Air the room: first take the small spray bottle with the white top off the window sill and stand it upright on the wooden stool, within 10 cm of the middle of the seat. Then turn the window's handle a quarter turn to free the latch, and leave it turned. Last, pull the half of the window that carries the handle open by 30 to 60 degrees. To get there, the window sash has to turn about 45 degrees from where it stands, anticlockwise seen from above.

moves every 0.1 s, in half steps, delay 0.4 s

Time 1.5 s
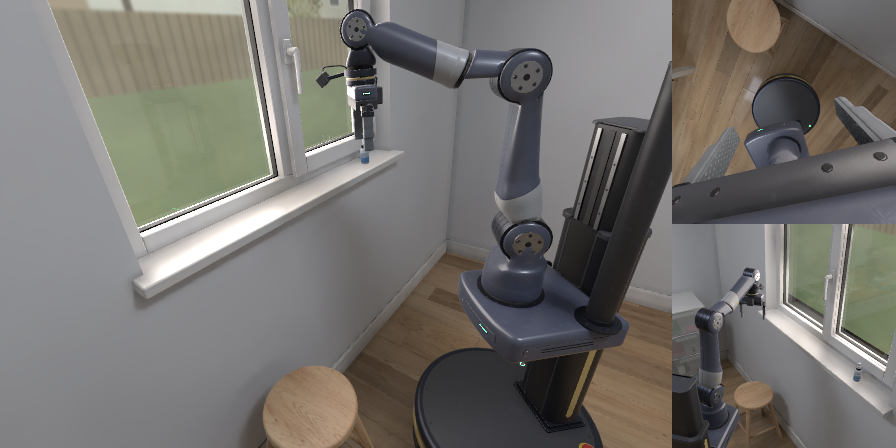C526 R512546449500600500487500599110e591513436

hold
R502500506
R505502516
R513504536501502502500
R519508556501504502500
R522512577502508506500
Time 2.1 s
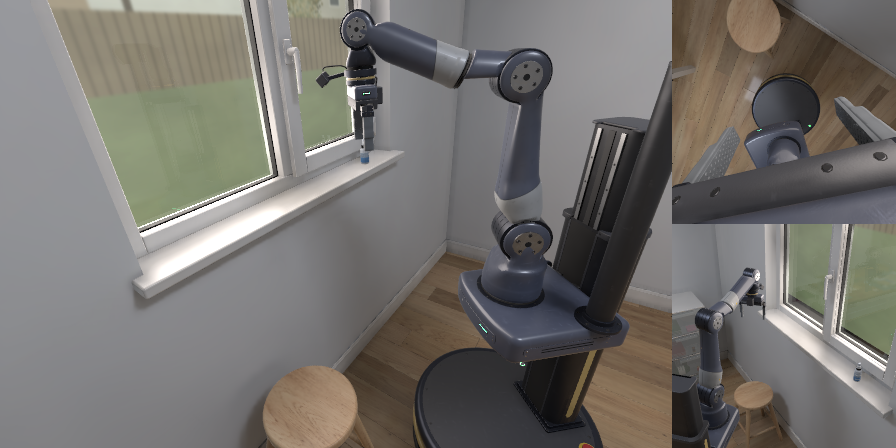C526 R512546449500600500487500599110e591513436

R524516596505514509500
R524516603507520512500
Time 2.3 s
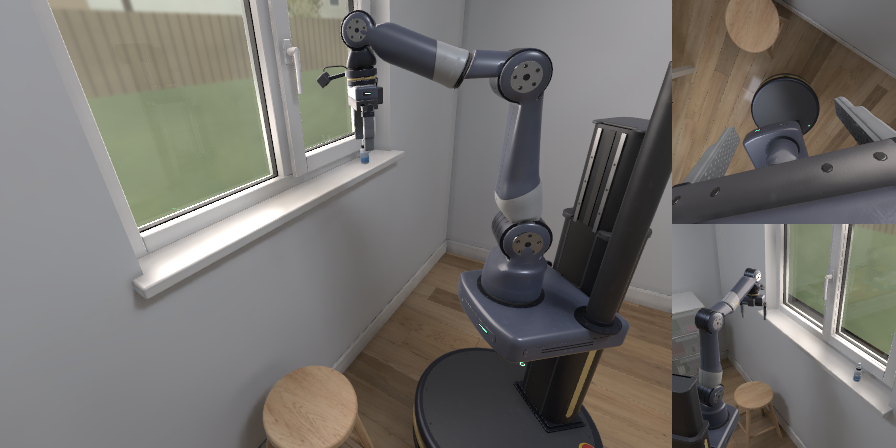C526 R513547452500600500488500599110e592513436

R521518608508526517500
R518520610509530518500
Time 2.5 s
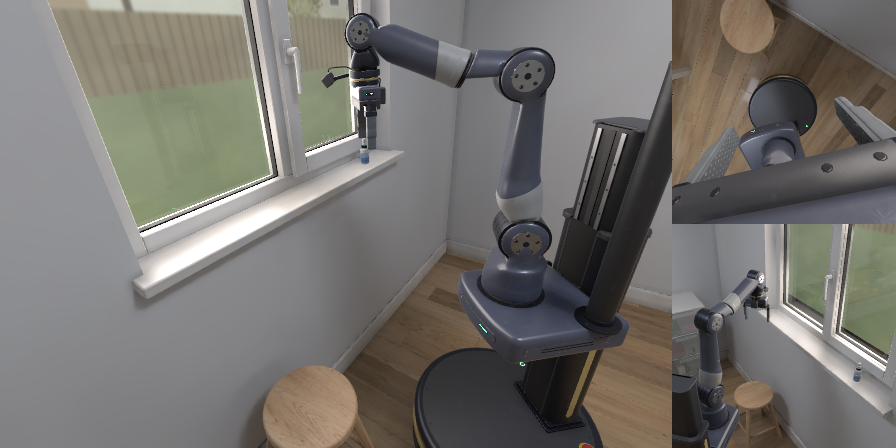C526 R516548463497600501492499600110e594513437

R519520612510532520500
R516522612510532520500
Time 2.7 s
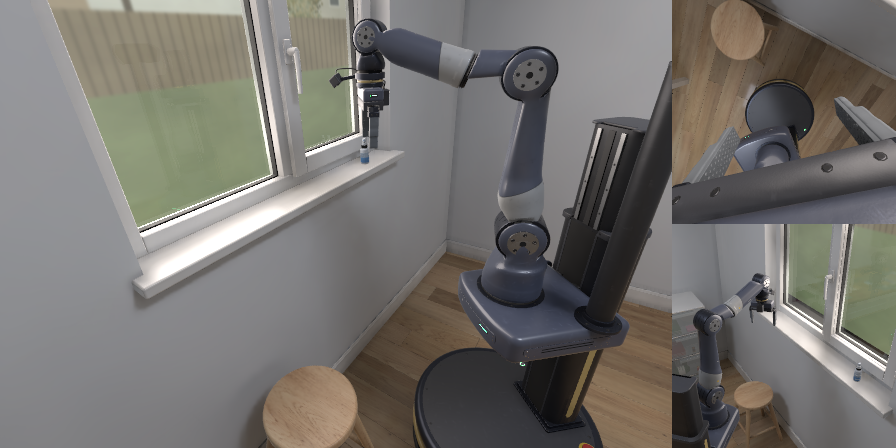C526 R518550472494600503498497600110e597513437

R515522610510532520500
R512524613512532519500
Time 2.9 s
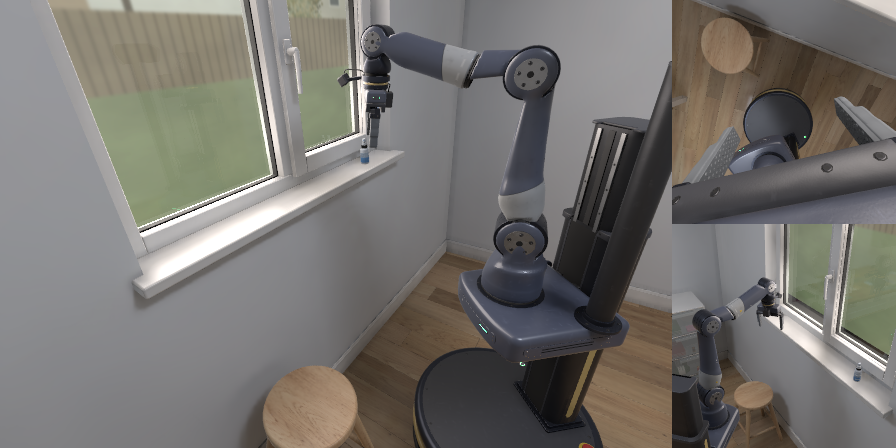C526 R520552484487599507509494599110e599513438

R510524614512532519500
R509524612510532520500
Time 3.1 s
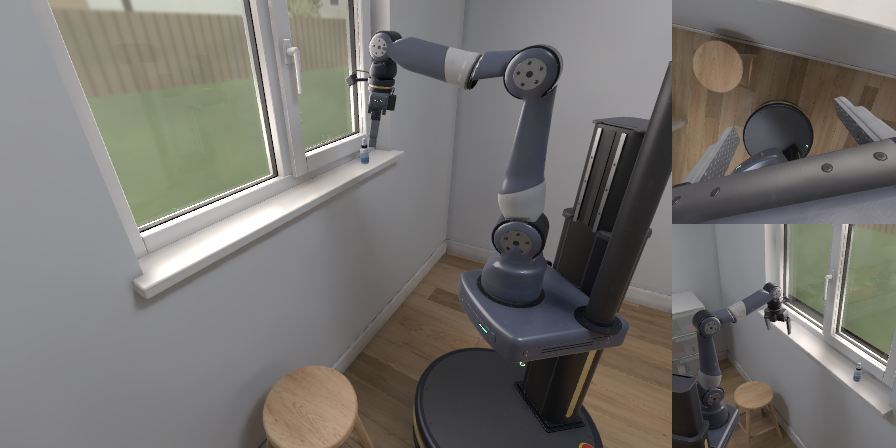C526 R522554496481597512522492597110e600513438

R509524612510532520500
R507524613510532520500
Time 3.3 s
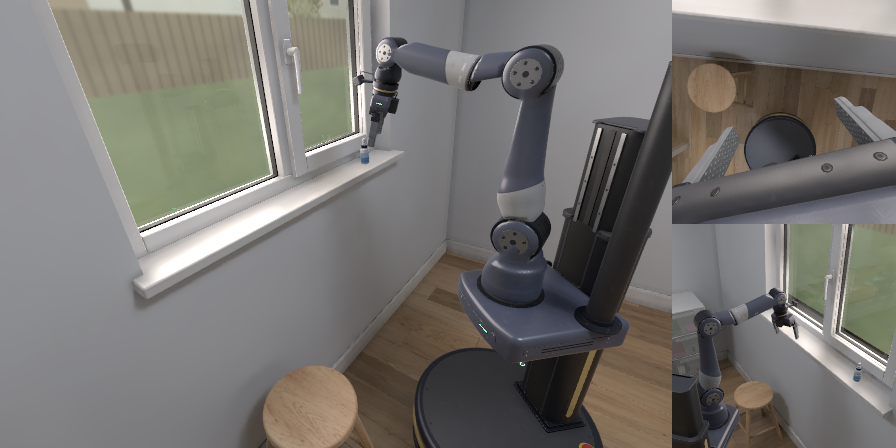C526 R523557508476595518534491594110e599513440

R504524613510532520500
R503526614510534520500
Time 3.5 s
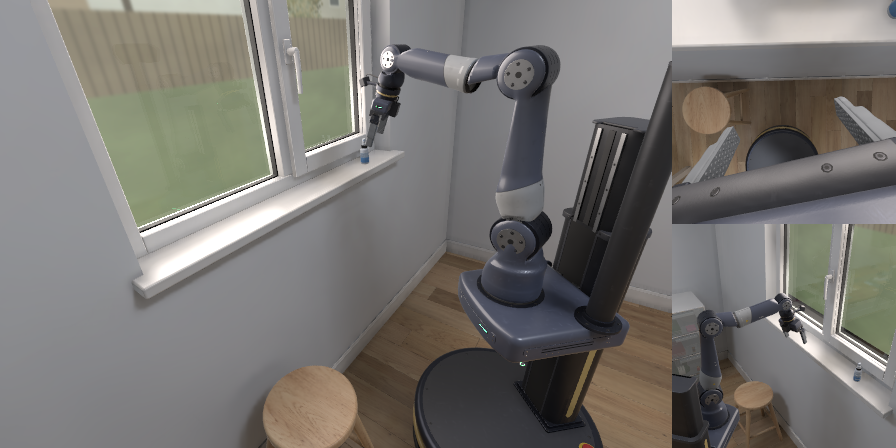C526 R525560520472593524545490589110e598513443

R503526612510532520500
R502526613510532520500
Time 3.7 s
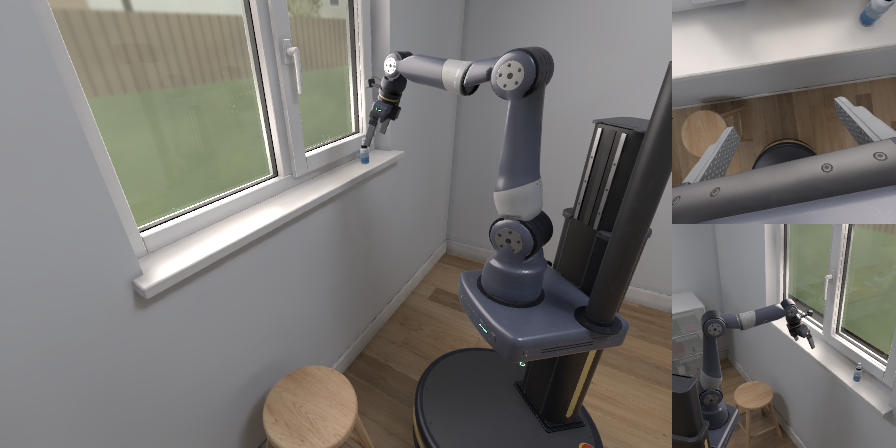C526 R526563536468589533559491580110e596514447

R502526613510530520500
R500526607508524517500
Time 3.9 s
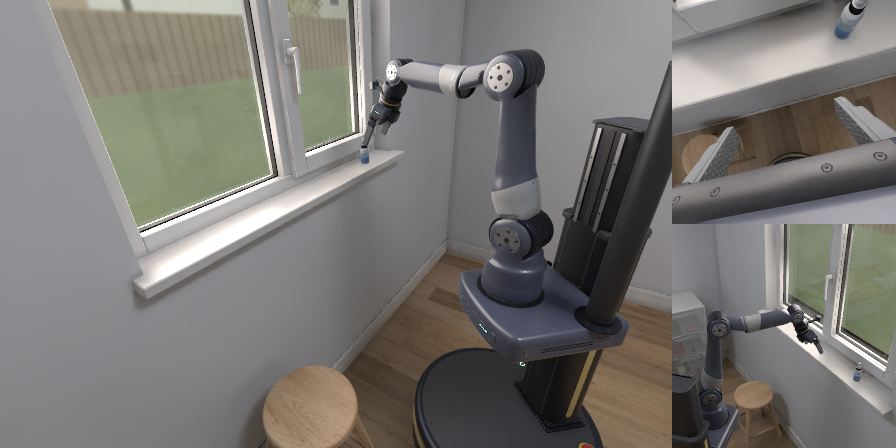C526 R527565545467586538566493574110e594515452

R499526597507518512500
R498522582505512506500
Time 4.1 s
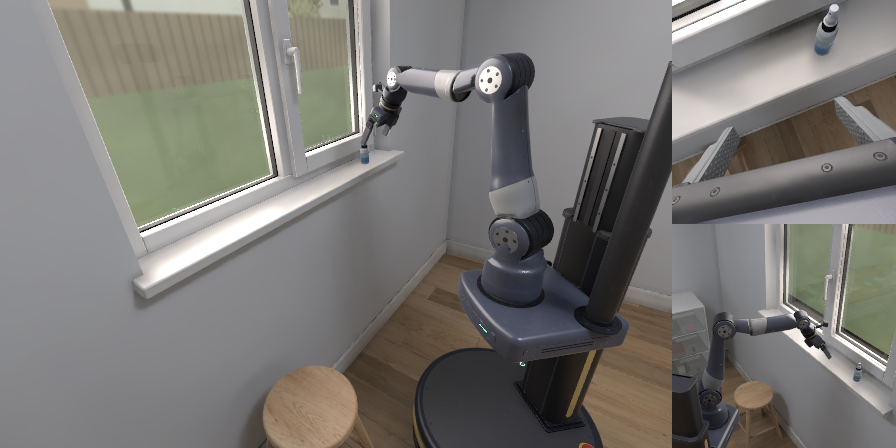C526 R527569560466582547577496564110e591517458

R500518566502506503500
R499512544502502503500
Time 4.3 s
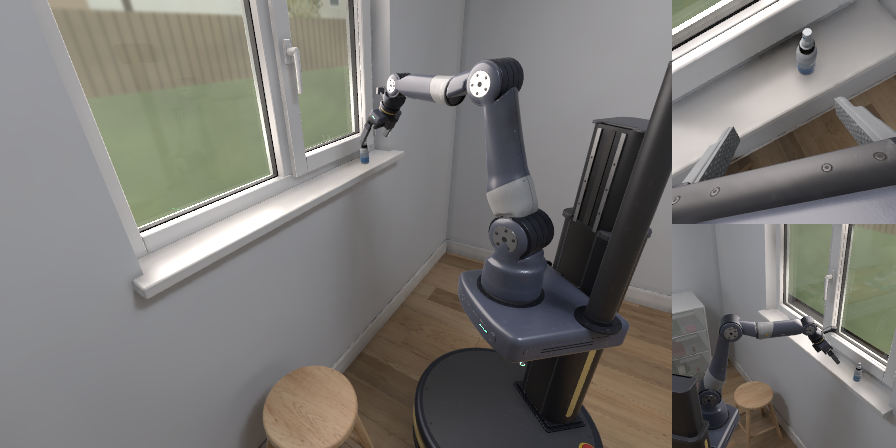C526 R528572571465578551582499557110e589519465

R498506527
R500502513
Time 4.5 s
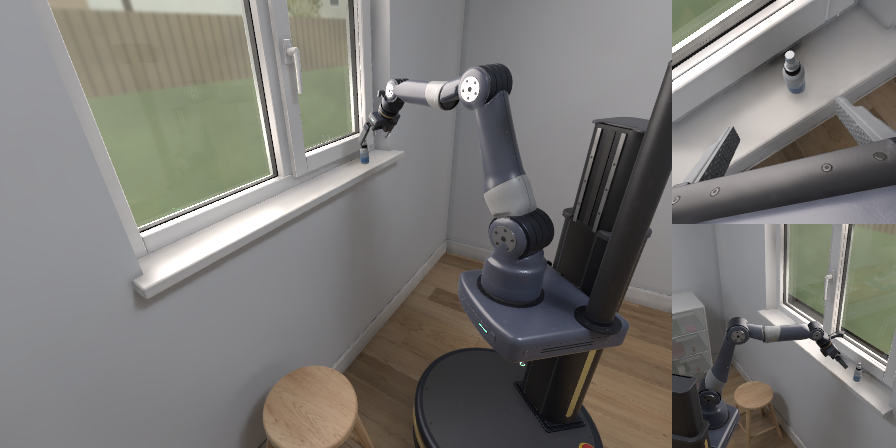C526 R528574578466577553584499555110e587523471

R501500504
hold
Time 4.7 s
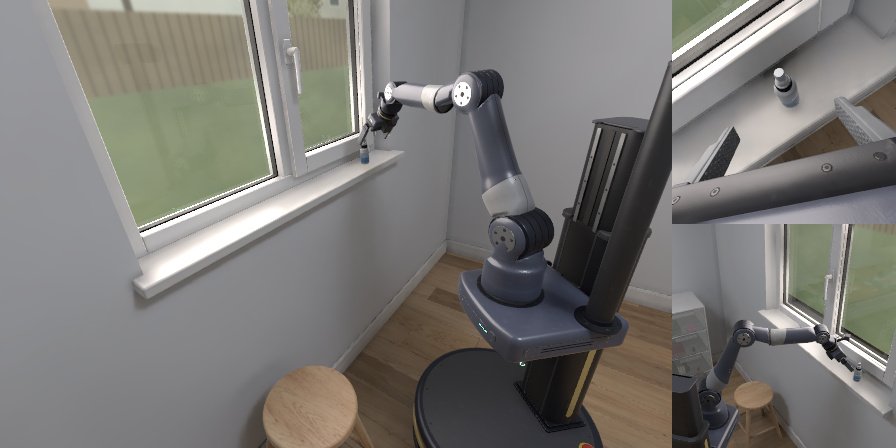C526 R528576584465577554584500554110e585525475

hold
hold
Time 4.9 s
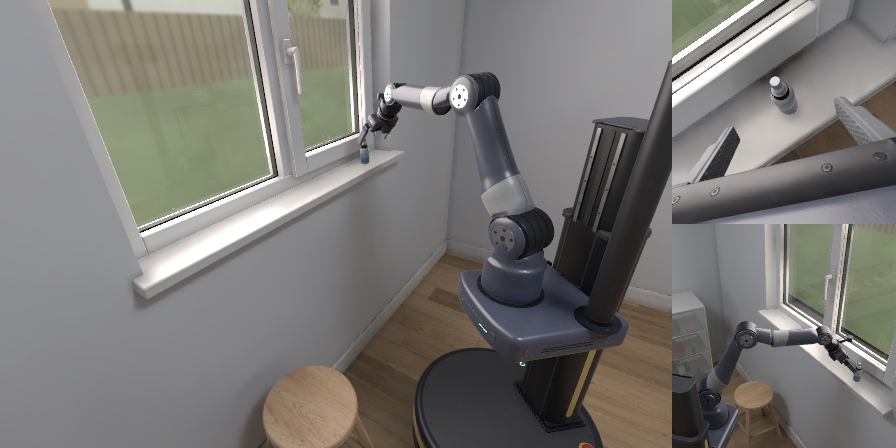C526 R528576586465576554584500554110e585526477

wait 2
R499498496
hold
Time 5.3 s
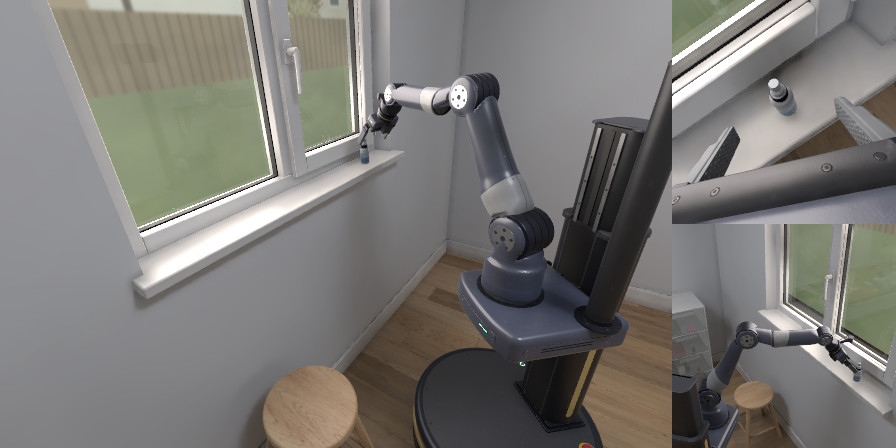C526 R528576586465576554584500554110e585526477

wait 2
R498504504
R495510509500500500484
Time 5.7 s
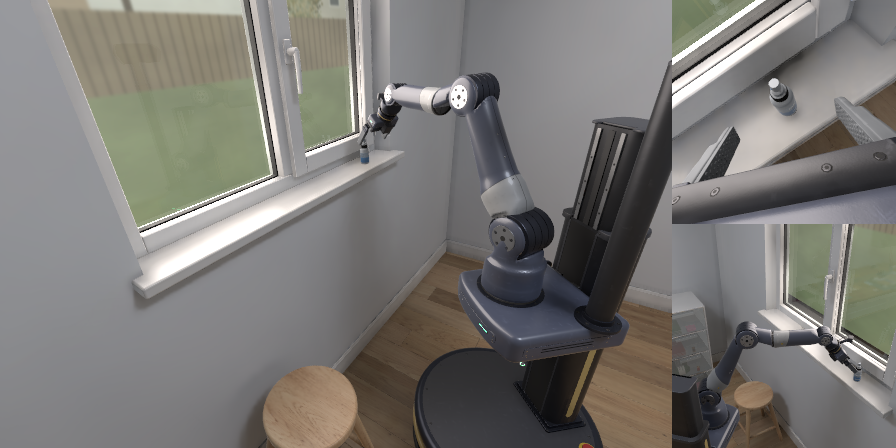C526 R527576585465576554584500554110e585526477

R489522516
R483534524500500500463
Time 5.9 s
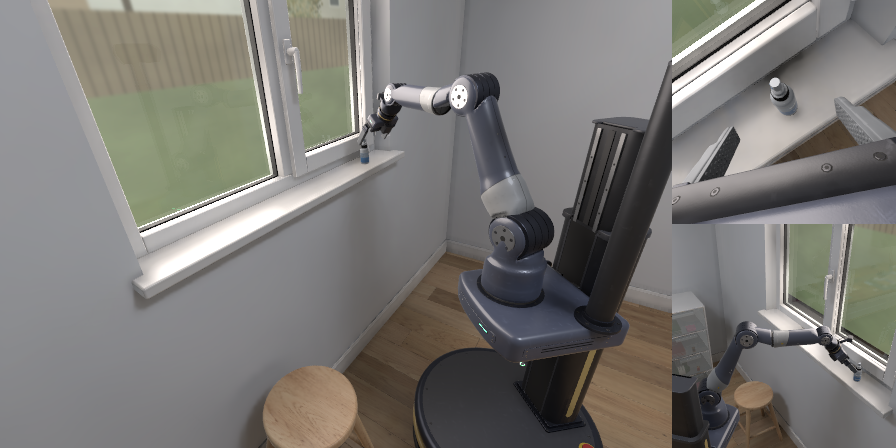C526 R527576585465576554584500554110e585526477

R478542530
R476546534500500500470
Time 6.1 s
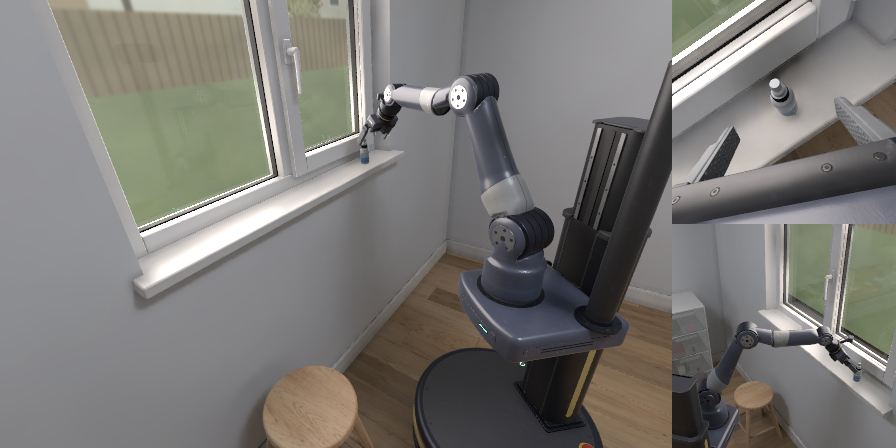C526 R527578587465576554584500554103e584527478

R479544532
R482538526
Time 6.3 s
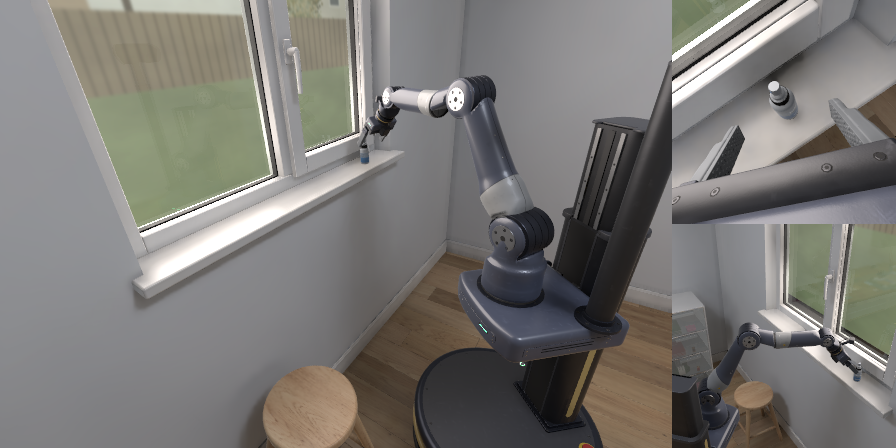C526 R525581589465577554584500554090e583529481

R486528521
R489522516
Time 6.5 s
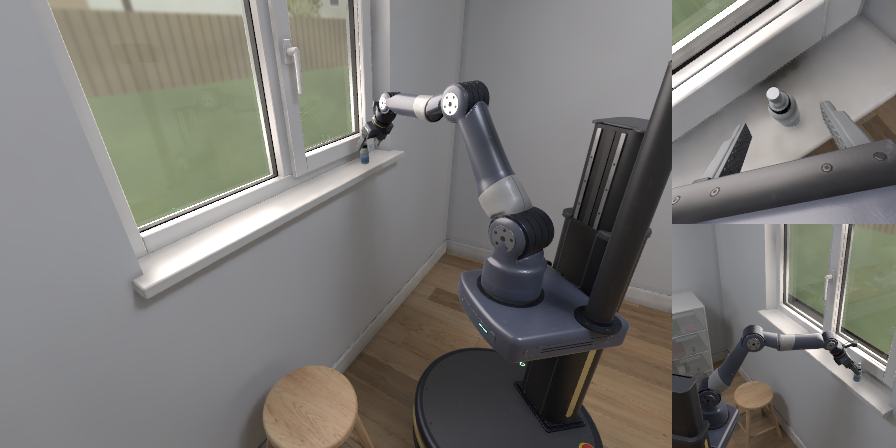C526 R523586593465577554584500554072e581533485

R493514511
R496508505
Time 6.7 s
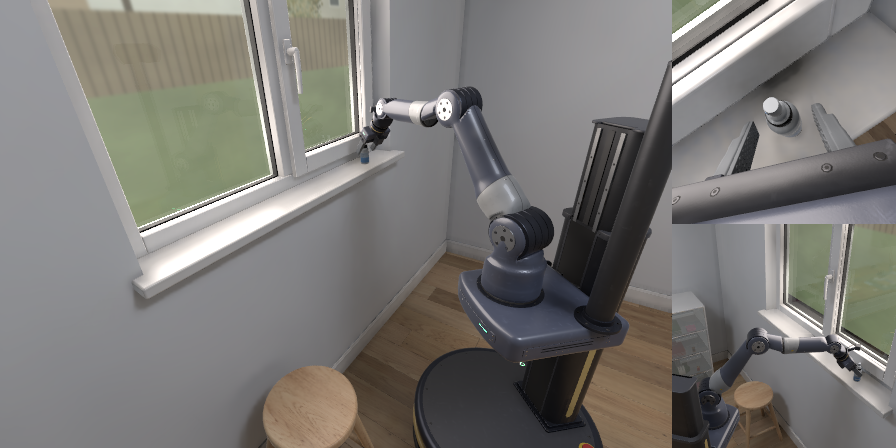C526 R520592597465577554584500554060e579536488

hold
hold
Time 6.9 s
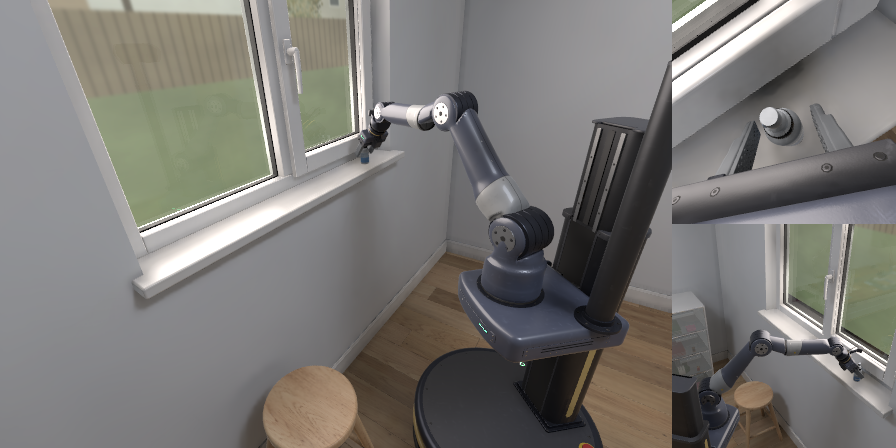C526 R519594598465577554584500554060e578538491

R500496497500500500472
hold
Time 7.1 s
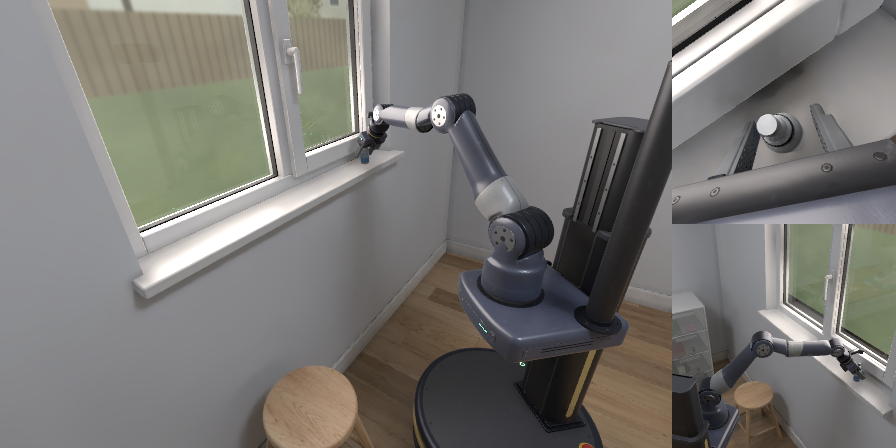C526 R519595599465577554584500554060e577539491

hold
hold
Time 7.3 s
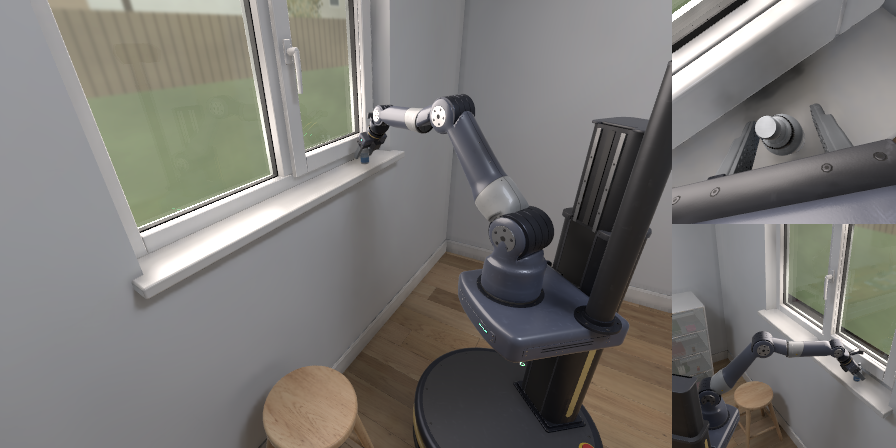C526 R519595599465577554584500554059e577539491

hold
hold
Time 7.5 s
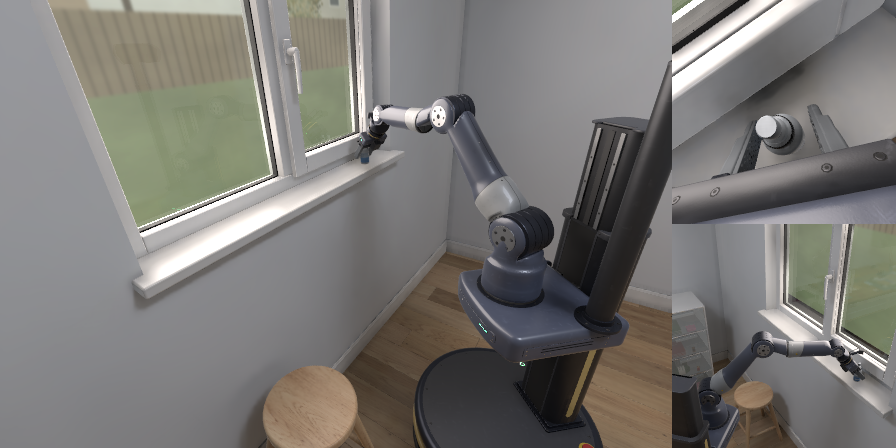C526 R519595599465577554584500554046e577539491

hold
R502498499500500500496
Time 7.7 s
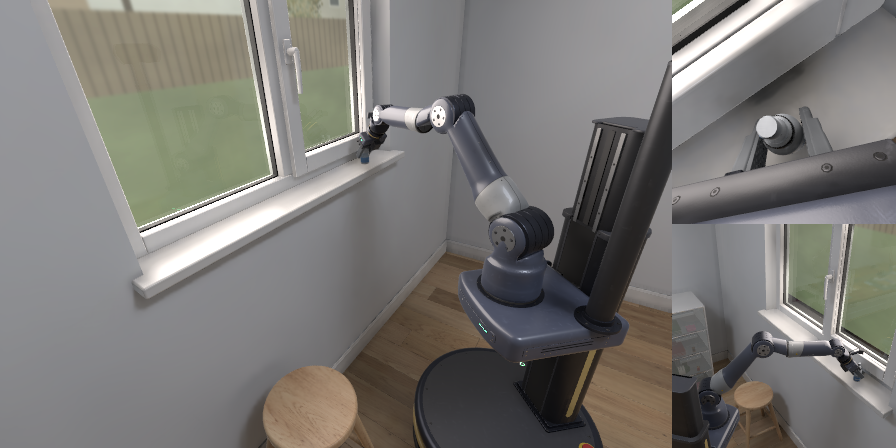C526 R519595599465577554584500554035e577539492

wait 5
R502490496
R501478489
R502466470
R502462448500496500500
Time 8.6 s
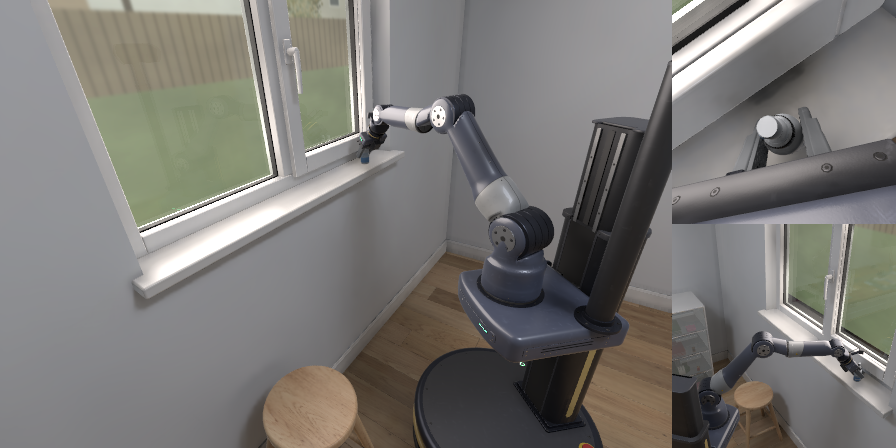C526 R519595599465577554584500554035e577540492

R498466423500494500500
R494476401500492500500
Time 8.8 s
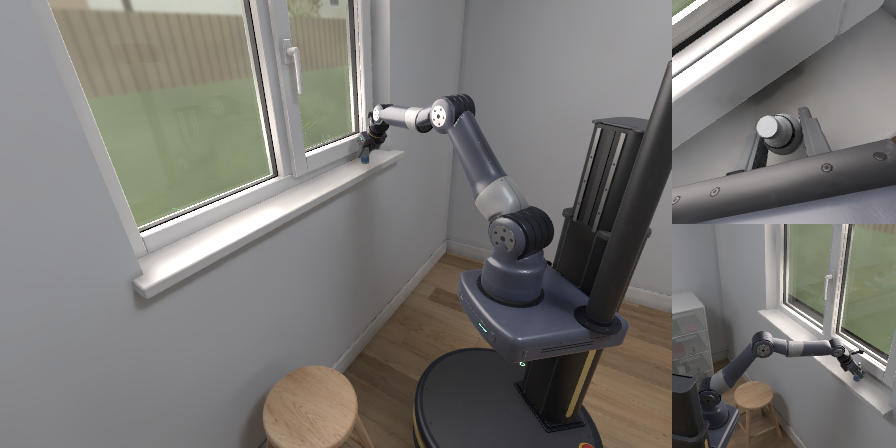C526 R519593598465577554584500554035e577539491

R491490391500492500500
R488500390500490500500
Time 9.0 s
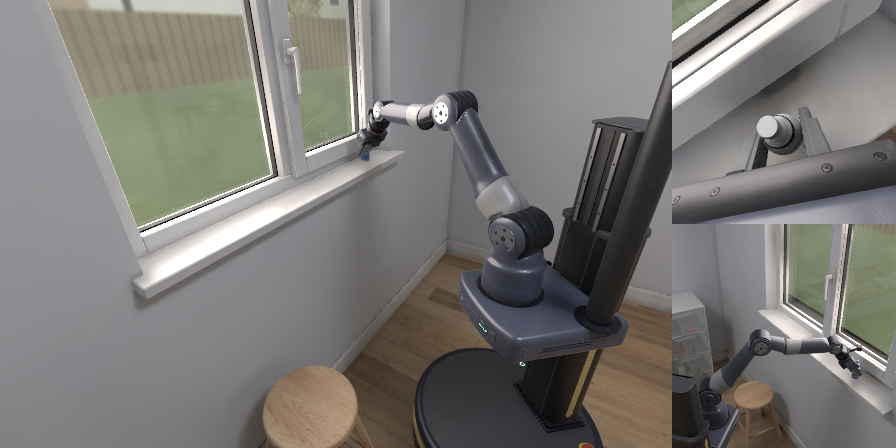C526 R519589593465577554584500555035e579534486

R486508391500490500500
R485514390500490500500
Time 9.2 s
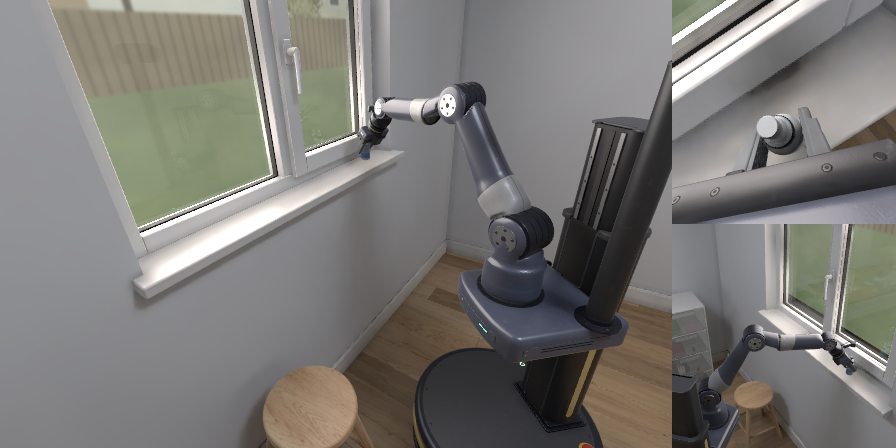C526 R518586583463577553582500557035e581528478

R484520391499490498500
R482522392499488498500
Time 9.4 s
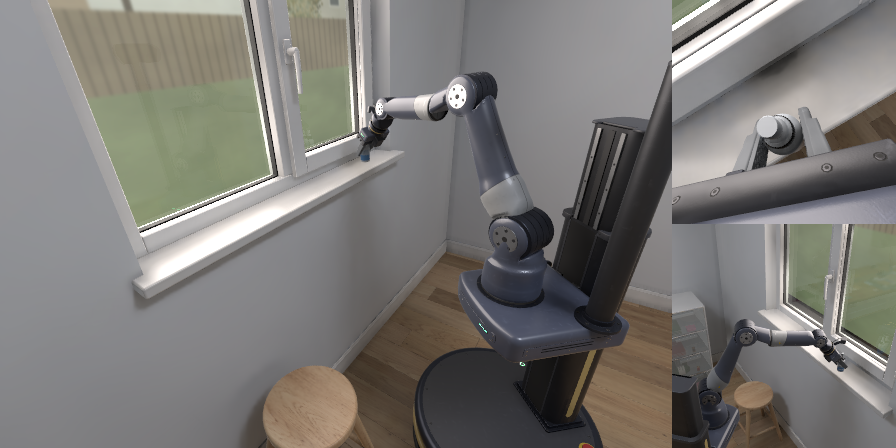C526 R516586568461576551580500561035e583523470

R480526396498488501500
R479530395498486501500
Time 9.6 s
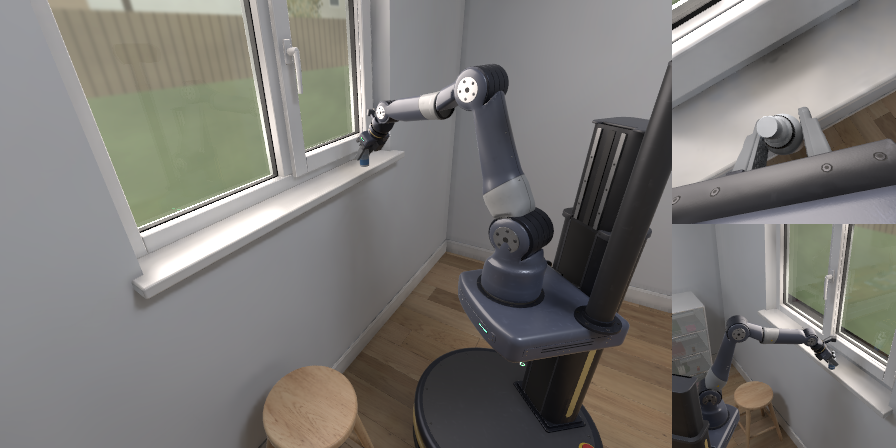C526 R514588556459576550577500563035e586519462

R477534396499484498500
R476536397499484498500
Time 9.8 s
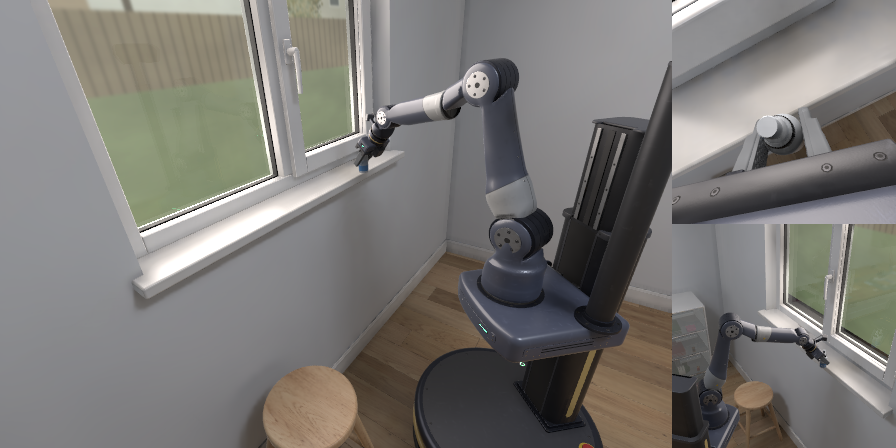C526 R513590548458576549575499566035e588517456

R474538401498484501500
R474538401498482501500
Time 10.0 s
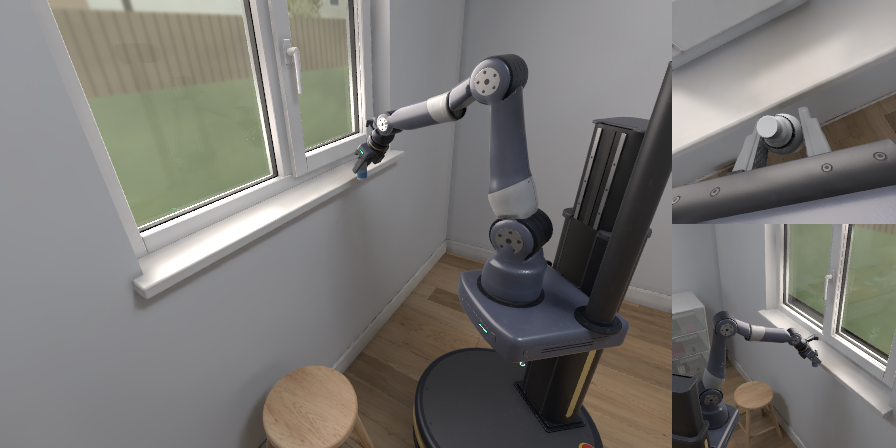C526 R510593536455576547572500569035e590515451

R471544401500478500500
R469546402500476500500
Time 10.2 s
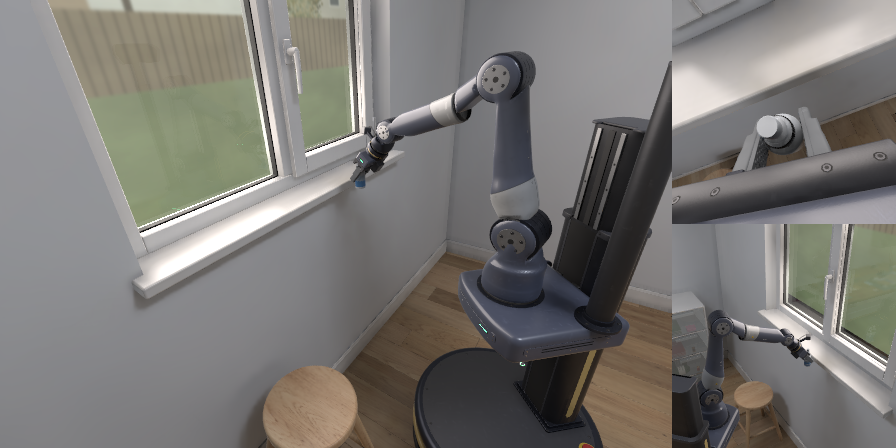C526 R508597525453577544568499574035e591515447

R471548404500478500500
R469550405500478500500
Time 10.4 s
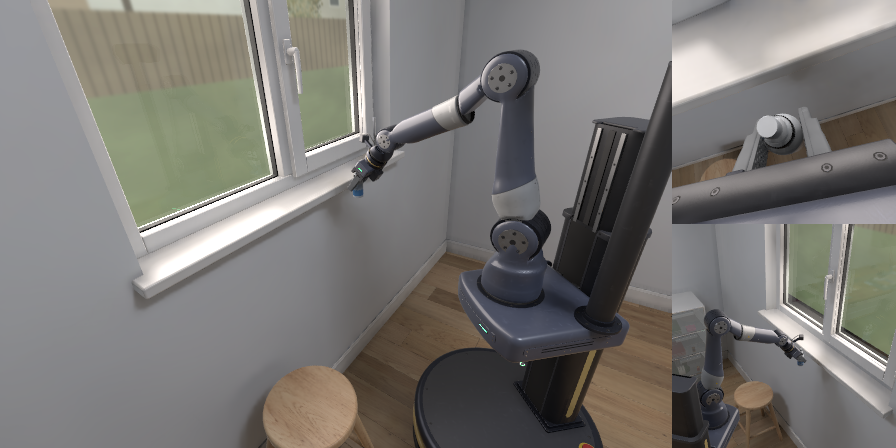C526 R505602514450577541563500578035e592514445

R469552408498476501500
R467554409497476500500
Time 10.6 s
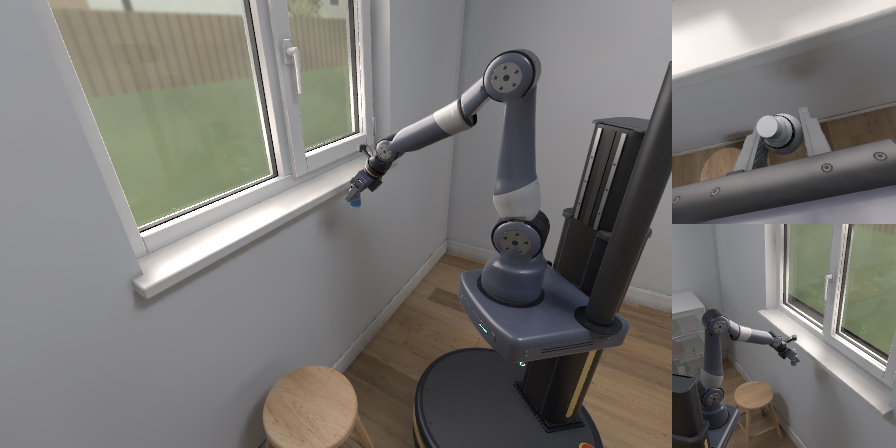C526 R501607504447576536556500583035e591514443

R467558409499478498500
R466560410500478500500
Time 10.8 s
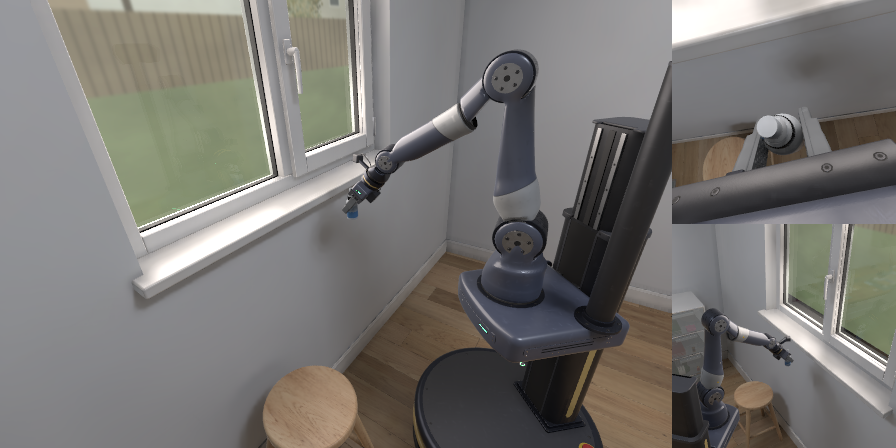C526 R498612493444576532549499587035e589514443

R465560413498478501500
R465564413498478501500
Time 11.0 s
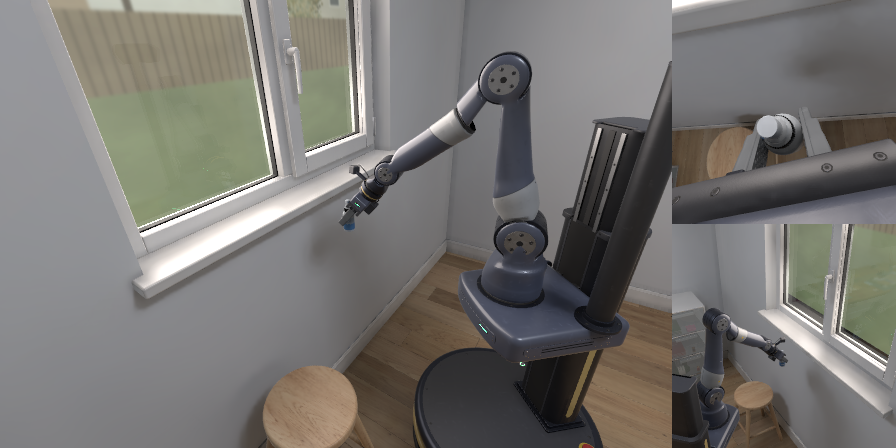C526 R494618484441577527541500591035e586515443

R465566416500478500500
R464568419500480500500
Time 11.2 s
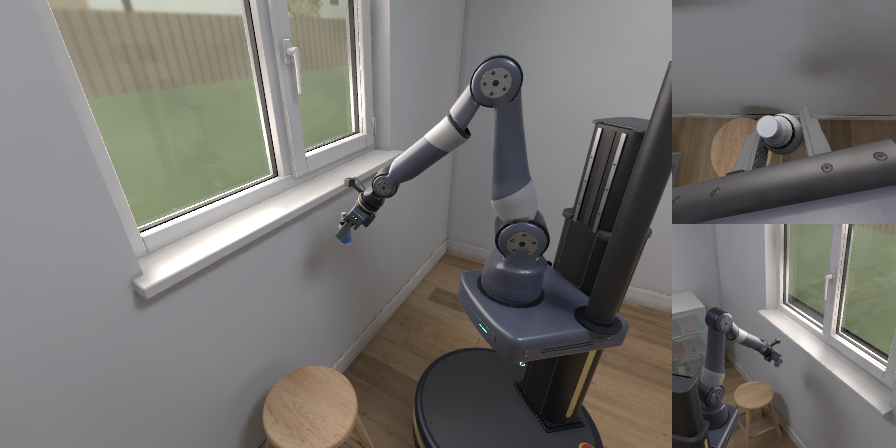C526 R490627472439577521532500595035e580516442

R463570420500482500500
R464572424500482500500
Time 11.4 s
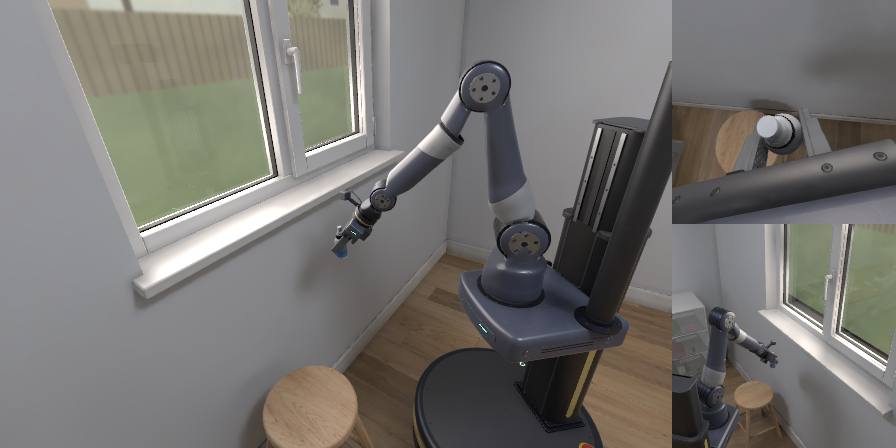C526 R487632465438577517526500597035e573519442

R463576427498482501500
R464576431498484501500
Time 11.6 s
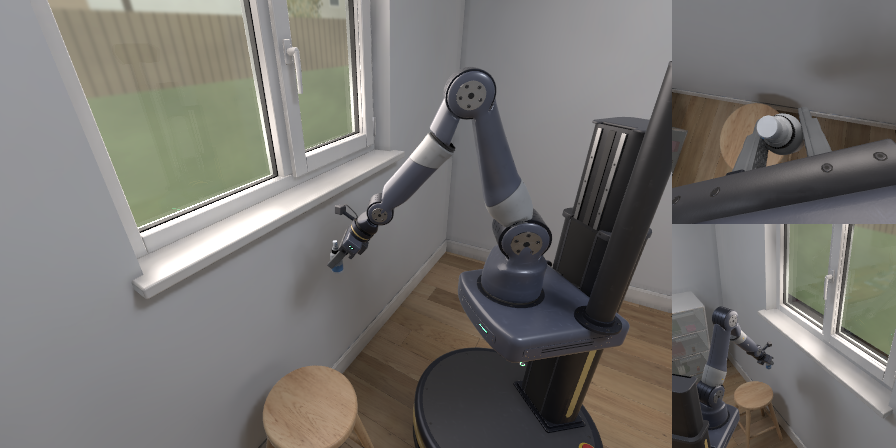C526 R483640456437577512518500598035e565522441

R465580436500486500500
R465582441500488500500
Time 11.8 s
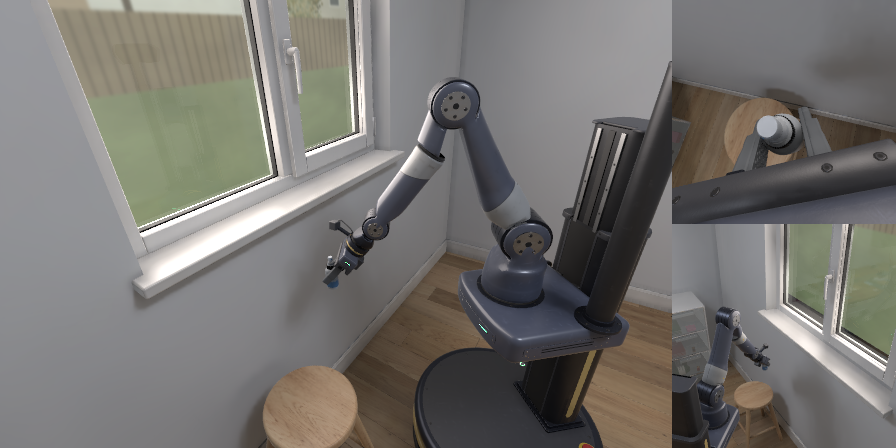C526 R478650446436577507510500600035e556527439

R464586444500488500500
R467588447498488501500
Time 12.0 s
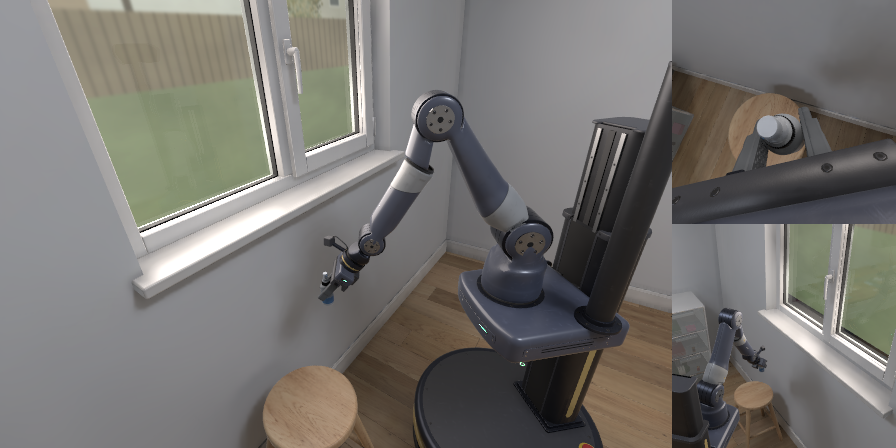C526 R475656440436577504506500600035e547534437

R469590453498490501500
R470592458500492500500
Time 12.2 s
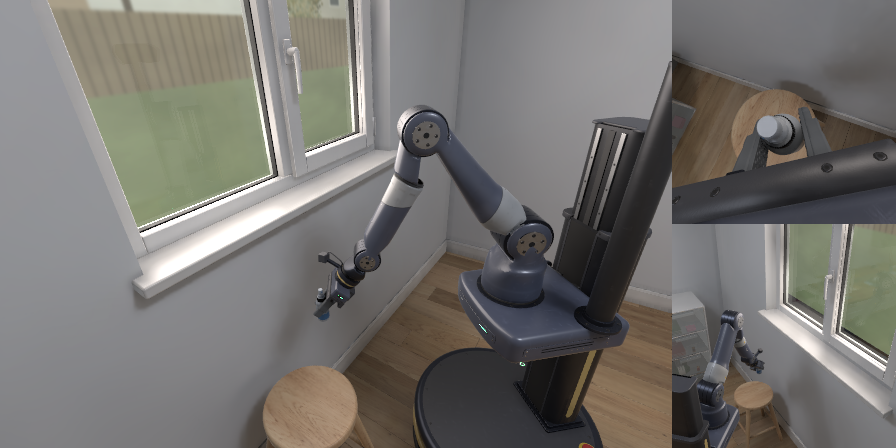C526 R471666434436577501501500600035e539541434

R470594462500492500500
R473596465500494500500
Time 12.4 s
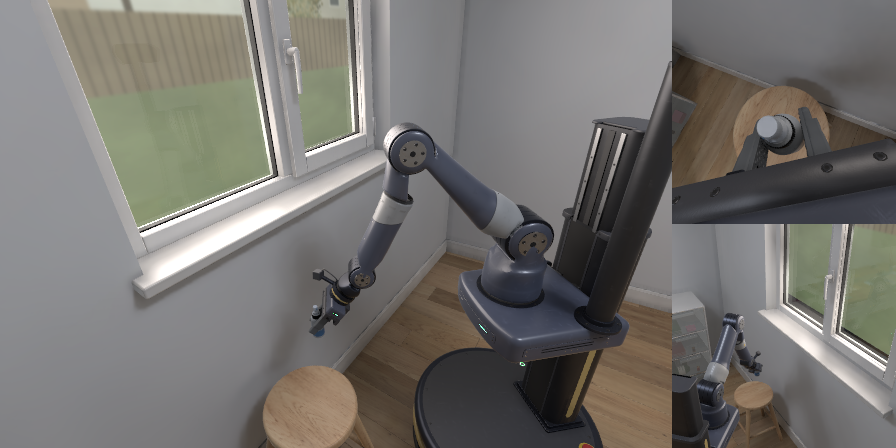C526 R467675428436577498497500600035e532550431

R476598473500496500500
R481594479500496500500
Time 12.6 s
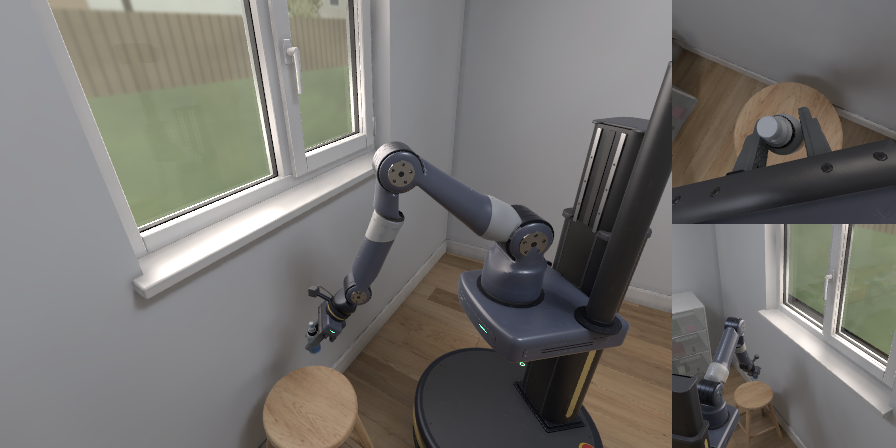C526 R463688422436577495493500600035e526559428

R487584487498496501500
R491572492
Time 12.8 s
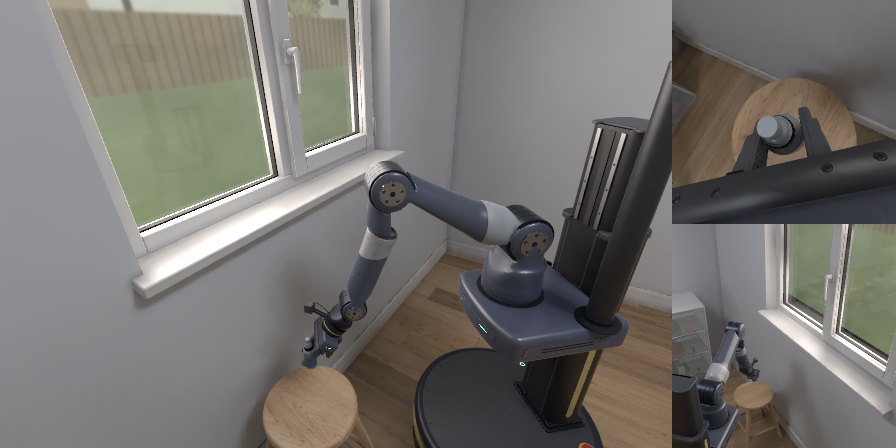C526 R460699419436577494491500600035e522570425

R495558496
R498544497
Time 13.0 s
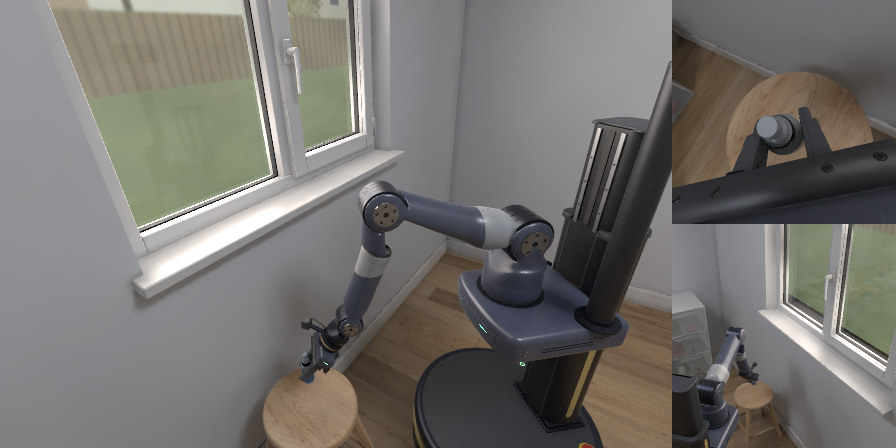C526 R458707417436577494490500599035e518580424

R499530498
R500516500
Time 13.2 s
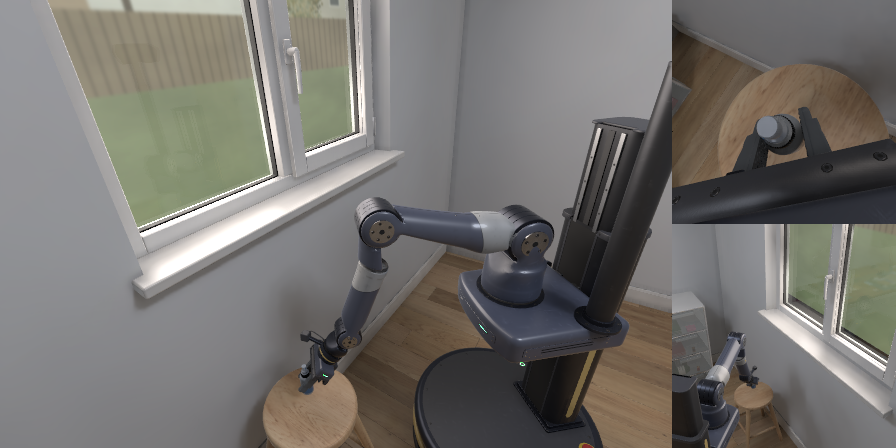C526 R457716416436576492489500599035e517588423

R503506500
R501500502
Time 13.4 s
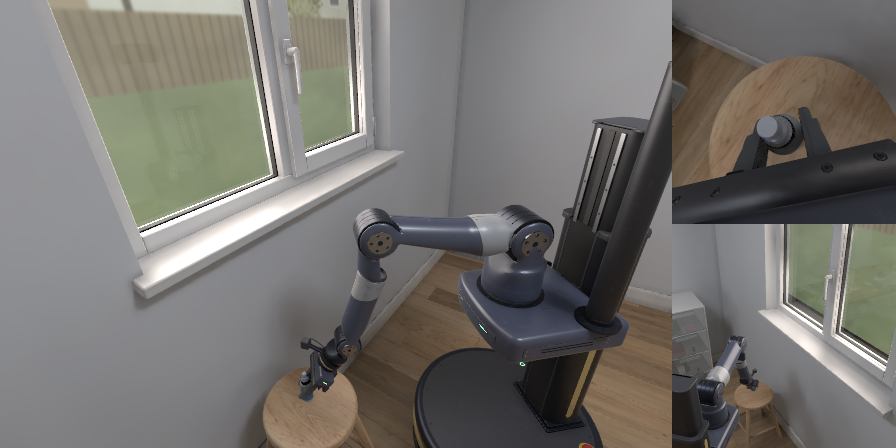C526 R457722415436576492489500599035e516594423

hold
hold
